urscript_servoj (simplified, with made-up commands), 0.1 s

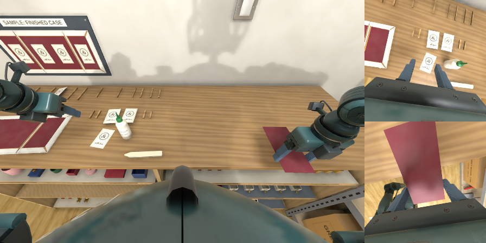R joints 84 89 -88 135 87 -86 47, 302 -335 110, 2 1 -100, -2 -100 -1, 86. L joints 103 91 -99 128 73 -70 41, 422 375 175, 51 1 -86, 1 -100 -1, 50. Torso joints 420. Base. Head 0 48. Camera 108 0 486, 67 0 -74, 0 -100 0
right: servoj([1.4669, 1.5528, -1.5337, 2.3543, 1.5150, -1.5045, 0.8182])
right: rq_move(57)
left: servoj([1.7956, 1.5824, -1.7228, 2.2337, 1.2697, -1.2149, 0.7095])
left: rq_move(140)
set_torso([0.420])
set_base([0.000, 0.000, 0.0000])
set_head([0.0006, 0.8372])

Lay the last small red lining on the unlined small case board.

right: servoj([1.5488, 1.5080, -1.4295, 2.3504, 1.6485, -1.6398, 0.8608])
right: rq_move(64)
left: servoj([1.7953, 1.5815, -1.7233, 2.2319, 1.2701, -1.2143, 0.7087])
set_head([-0.0011, 0.8368])
